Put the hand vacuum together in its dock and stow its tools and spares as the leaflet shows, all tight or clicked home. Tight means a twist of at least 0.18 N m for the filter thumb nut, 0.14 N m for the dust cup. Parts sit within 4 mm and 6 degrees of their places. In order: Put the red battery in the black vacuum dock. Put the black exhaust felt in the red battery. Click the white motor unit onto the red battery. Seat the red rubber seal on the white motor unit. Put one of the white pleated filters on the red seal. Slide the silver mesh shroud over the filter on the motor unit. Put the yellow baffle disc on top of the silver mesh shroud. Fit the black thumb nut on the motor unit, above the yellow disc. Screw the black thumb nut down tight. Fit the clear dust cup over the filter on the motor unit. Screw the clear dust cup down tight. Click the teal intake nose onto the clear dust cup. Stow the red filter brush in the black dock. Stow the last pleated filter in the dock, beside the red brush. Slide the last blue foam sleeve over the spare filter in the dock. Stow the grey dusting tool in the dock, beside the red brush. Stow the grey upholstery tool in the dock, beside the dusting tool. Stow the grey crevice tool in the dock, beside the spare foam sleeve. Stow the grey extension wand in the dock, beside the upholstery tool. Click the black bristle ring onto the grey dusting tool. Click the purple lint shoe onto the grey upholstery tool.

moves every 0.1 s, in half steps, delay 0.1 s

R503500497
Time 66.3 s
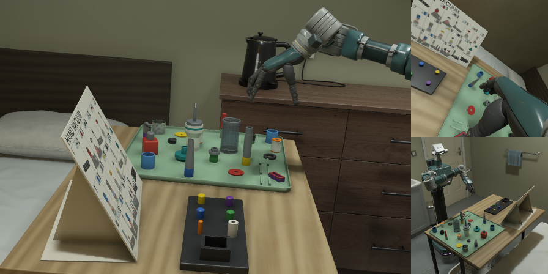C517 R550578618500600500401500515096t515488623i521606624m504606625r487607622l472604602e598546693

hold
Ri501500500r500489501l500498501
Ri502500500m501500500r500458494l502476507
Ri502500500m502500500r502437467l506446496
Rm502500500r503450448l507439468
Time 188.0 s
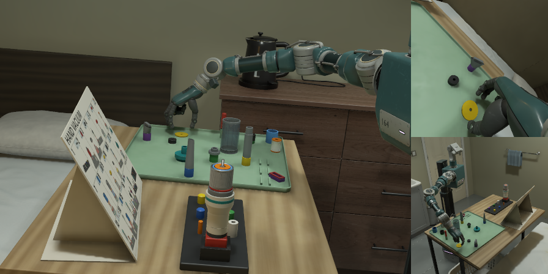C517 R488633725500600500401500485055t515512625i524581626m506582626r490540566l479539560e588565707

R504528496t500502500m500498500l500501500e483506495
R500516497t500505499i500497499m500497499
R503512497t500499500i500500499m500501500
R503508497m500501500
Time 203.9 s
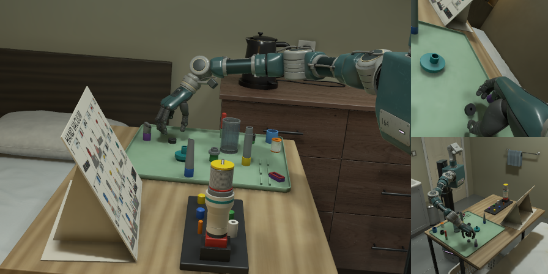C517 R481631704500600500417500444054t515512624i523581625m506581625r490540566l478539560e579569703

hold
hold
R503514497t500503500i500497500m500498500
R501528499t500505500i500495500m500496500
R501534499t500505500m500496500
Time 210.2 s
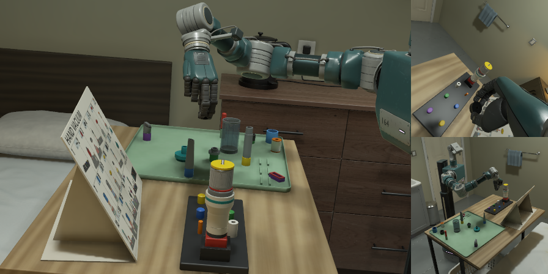C517 R506577567500600500527500404019t515528624i524563626m506562625r490543556l478542551e538560650

R524490384500474500500e480484391
R524492384500474500500
R524496384499474501500
R524500384499474501500
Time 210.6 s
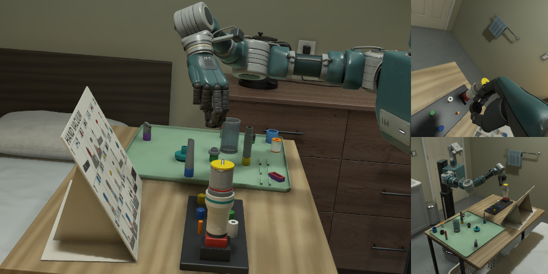C517 R511576544500600500544500410019t515528624i524563626m506562625r490543556l478542551e535556627

R523504388499474501500
R521508395500476500500e524480381
R519516418500480500500e526484405
R513520443499486501500e519486432
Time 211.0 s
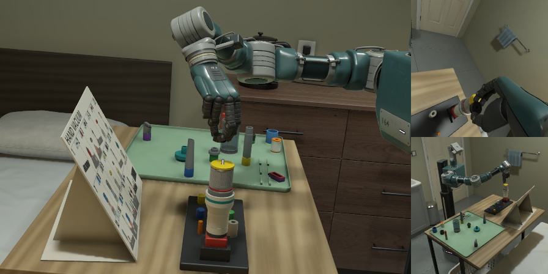C517 R515577523501600500559500419019t515528624i524563626m506562625r490543556l478542551e539553604

R508516474499492501500
R504506493
Rt501518495i498488496m500494498r500501500
R503498500
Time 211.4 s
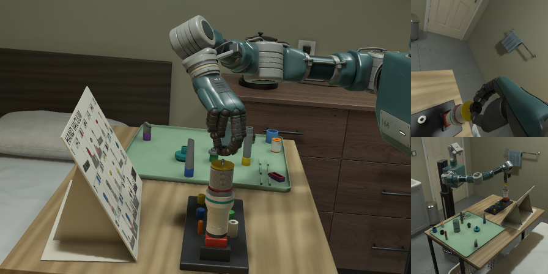C517 R516580518500600500563500422019t515528624i524563626m506562625r490543556l478542551e540552601

hold
R503502500501500501500
R504510504
R504514504e499500510
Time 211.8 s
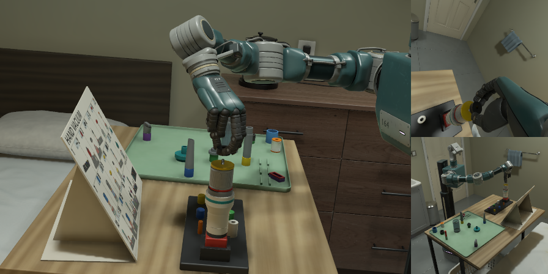C517 R516580518500600500563500422019t514528624i524563626m506562625r490543556l478542551e540553601

R503512500e500496503
R501506496500500503500e501490496
R503506494e501490496
R503506497
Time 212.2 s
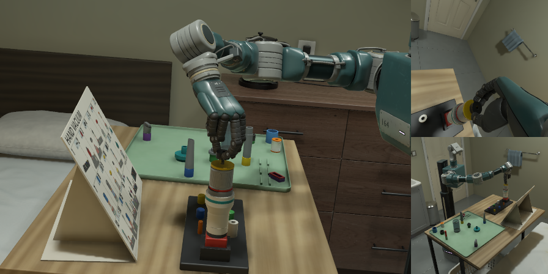C517 R516582518499600500563500422019t514528624i524563626m506562625r490543556l478542551e539552602

R503504497
R503506500
hold
R503506503
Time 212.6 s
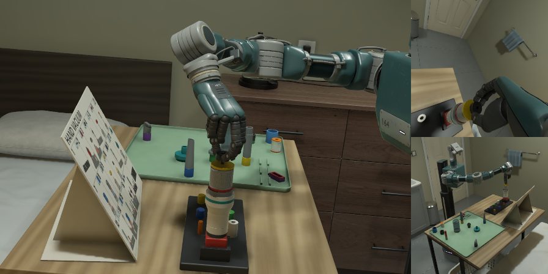C517 R516583517499600500563501422019t514528624i524562625m506562625r490543556l478542551e540551602

Rt504518495
hold
hold
hold
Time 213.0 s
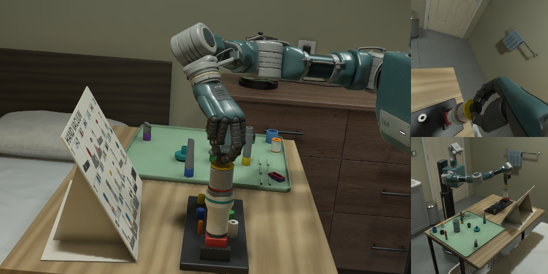C517 R516583518499600500563501422019t514528624i524562626m506562625r490543556l478542551e539551602

hold
hold
R504500501
Re500492500
hold
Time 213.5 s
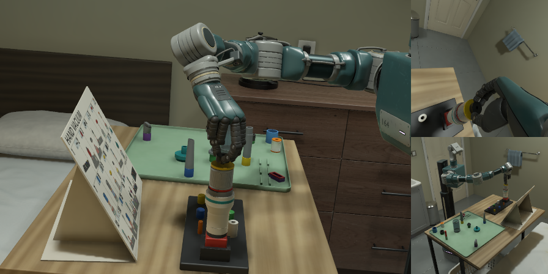C517 R516584518499600500563501422019t515528624i524562626m506562625r490543556l478542551e539551603

hold
R503500500
hold
R503502500
R503506500500500497500
R500506500500524497500
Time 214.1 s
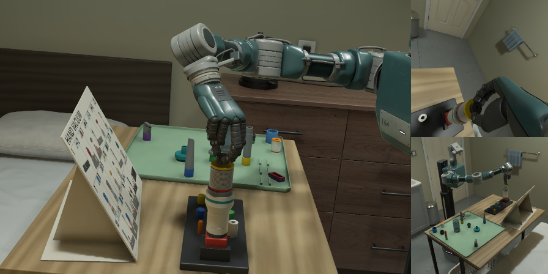C517 R516584518499600500563501422019t515528624i524562626m506562625r490543556l478542551e539551603

R500504500501564499500
R501502501500594500500
R504500501499604501500e488464584
R504500499497602500500e501434565
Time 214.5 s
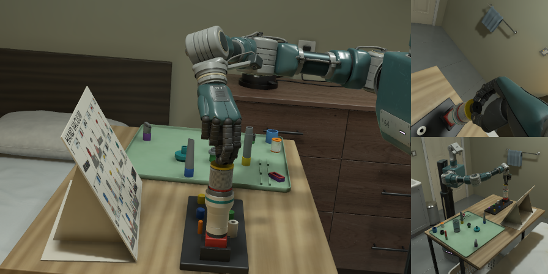C517 R516584518500600501523501403019t514528624i524562625m506562625r490543556l478542551e537551613

R504500499499598501500
R504500499500594500500
R504500499500594500500
R506500497500594500500e527428470
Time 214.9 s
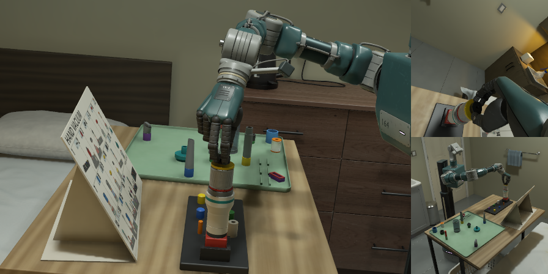C517 R516585518500600501458501409019t514528624i524562625m506562625r490543556l478542551e538537622

R506500497500600500500
R504500496500606500500
R504500496500610500500e537462410
R503500497501612501500e529496405
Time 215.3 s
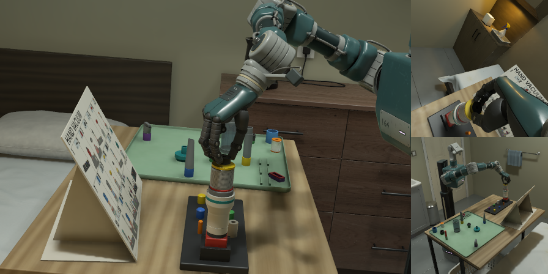C517 R516585518501600499406500466019t514528624i524562625m506562625r490543556l478542551e545522610

R503500497503612500500t505518495i498488496e513546404
R503500497501612499500e503588402
R503502500501612499500e516584398
R507502501501612499500
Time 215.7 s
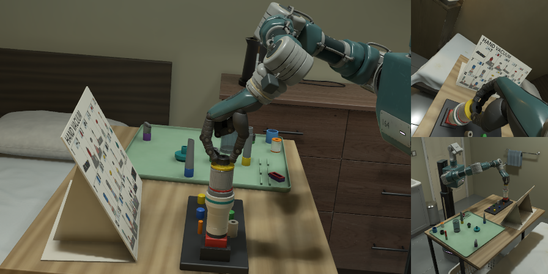C517 R515585518500600499409500540019t515528624i524562625m506562625r490543556l478542551e548534591

R508502500503586500500
R508502500501546499500
hold
R503502503
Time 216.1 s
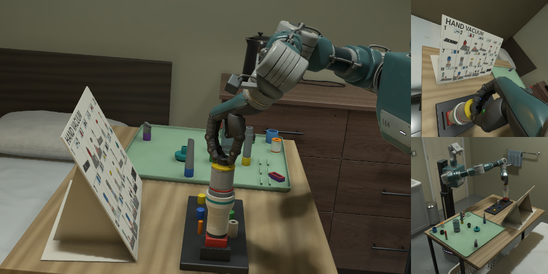C517 R516584517500600500431500573019t515528624i524562625m506562625r490543556l478542551e553538581

hold
hold
R504500499500498500500t503513497i498491498m500496499
R503500500500490500500t501504499i499497499m500499499
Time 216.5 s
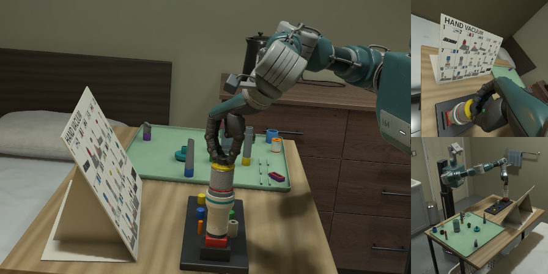C517 R516585518500600500431500572019t515528624i524563626m506562625r490543556l478542551e553538580

R503498500500458500500t500499500i500501500m500501500
R501500501500424500500t500499500m500501500
R503498503500402500500t499498500i500501500m500502500e456480591
R503498503500394500500t499498500i500502500m500503500
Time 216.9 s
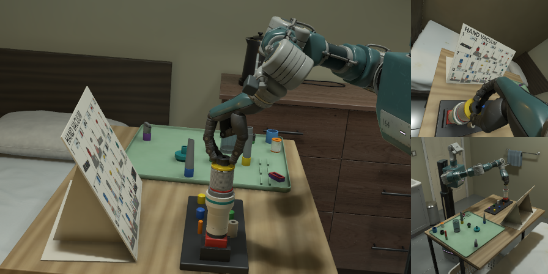C517 R516585517500600500410500544023t516526625i524565626m506563625r490543556l478542551e549537587

R504498501500394500500t499495500i500506499m500507500r500499502l500499501e456518600
R501500501500394500500t500497500m500506500r500498503l500499504
R501500501499396499500t500499500r500498507l500499503
R501498501499394501500i499501500r500500504l501499505
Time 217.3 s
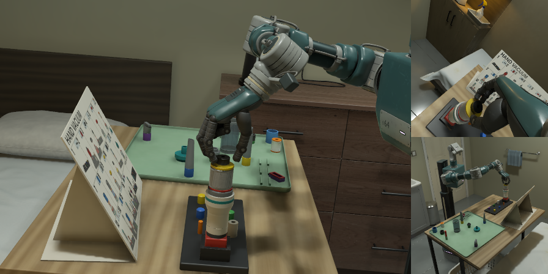C517 R516585518500600501404500473033t515522624i524570625m506570625r490542558l478540553e540538606

R501498501500394500500r500499503l500500503
R500500500500396500500r500500502l500500503e486540551
R500500500499398499500e490536530
R500500500499398499500r500500502l500500502
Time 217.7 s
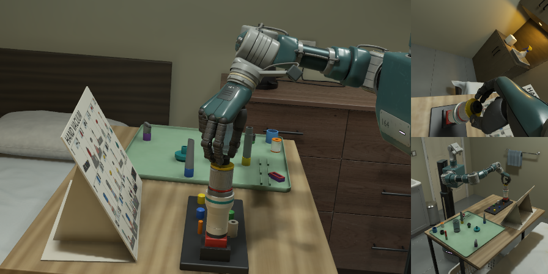C517 R516585518500600501453501412033t515523624i523571625m506571625r490541563l478540557e536547621

R499500499499400499500r500500502
R500502497499400499500l501500501
R503502497500398500500r500499501l501499501
R504500499500396500500r500499501
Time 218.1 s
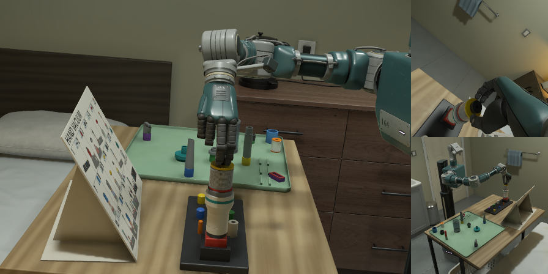C517 R515584518500600500520500402033t515523624i523571625m506571625r490541565l479540559e536555615

R504500499500402500500e523492399
R504502499500410500500e533466395
R504500499500426500500e541454398
R503498500499458501500
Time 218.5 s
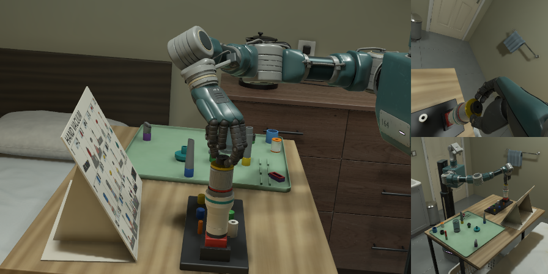C517 R516585518501600500573499432033t515523624i523571625m506571625r490540566l479539560e542551596

R503498500500490503500
hold
hold
hold
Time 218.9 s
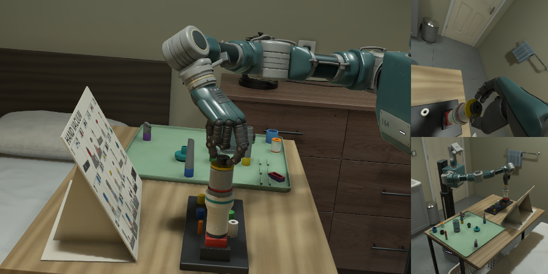C517 R516585518500600500576500436033t515523624i523571625m506571625r490540566l479539560e542550595

Rt500501500
Rt500505500i500496500m500495500
Rt500505500
R503498503500502500500t500505500i500496500m500495500
R503498500500508500500t500505500i500496500m500495500
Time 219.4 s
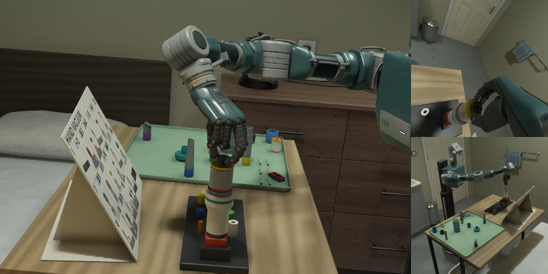C517 R516584518500600500576500435024t515527625i523567625m506566625r490540566l479539560e542550595

R503500500500536500500t500499500i500496500m500495500e481498551
R503500500500566500500t500499500i500495500m501500500
R503498506500588500500t501508498i500499500m500498499r500500499
R504498501499600499500t502516496i500498499m500496498r500500497l500500498e481474602
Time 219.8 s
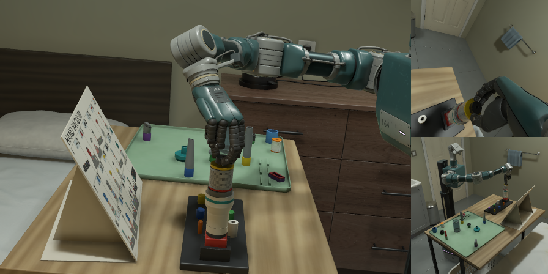C517 R516585518500600501547501412022t514527625i524564626m507565626r490540566l479539560e538549609

R504498499497606500500t503521494i499495498m499491496l501500497e494442584
R504496499497602500500t502517495i499494498r500500497
R506496497499594501500t502517495i499493498m500489496r500500497l501501497
R506496497499590501500m500489496r500500497e525412503
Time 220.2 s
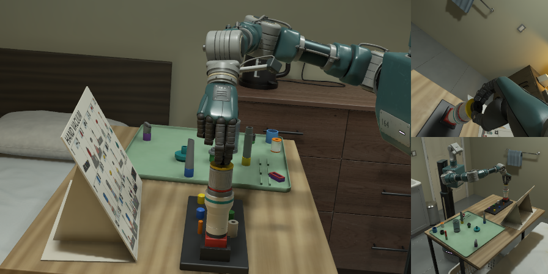C517 R516585518500600501480501402019t515530624i524564625m506565626r490540562l479539556e538536622

R504496496500592500500r500500497l500500498
R504496499499594499500r500500497l500500498
R504496496499598499500e545428440
R503496497500604500500r500501498l500501498
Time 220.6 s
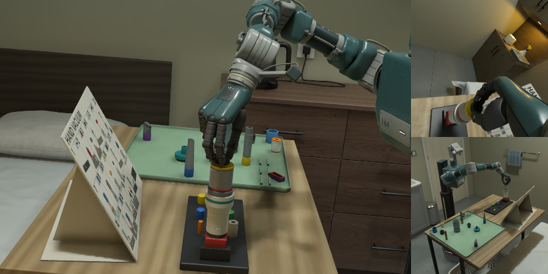C517 R516585518501600500425501433019t515530624i524564625m506565626r491540559l479540553e545519616

R504496496500612500500
R503496497500616500500e517518408
R503496497500618500500r499501499l500501499e497564408
R501500499501620499500e490600407
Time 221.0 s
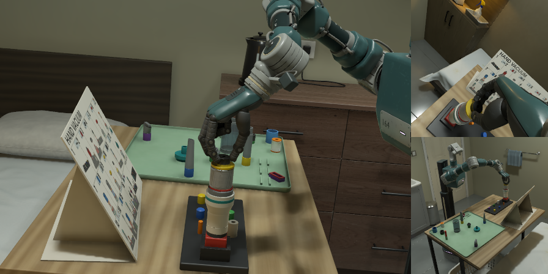C517 R516585518500600499400500504019t515530624i524564625m506565626r490541557l479541552e550520599

R503500500501620499500e504606398
R506500503501616499500r500501499
R507500504501580499500
R507498504501536499500
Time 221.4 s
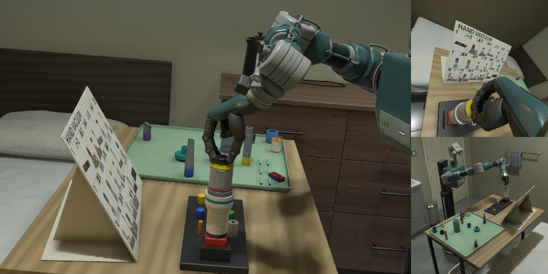C517 R516585517499600500428500570019t515530624i524564625m506565626r490542556l478542551e553535581

Rt502514496i499495498m499490496r500501499l500500499
Rt502511497i499496499m499491497
hold
hold
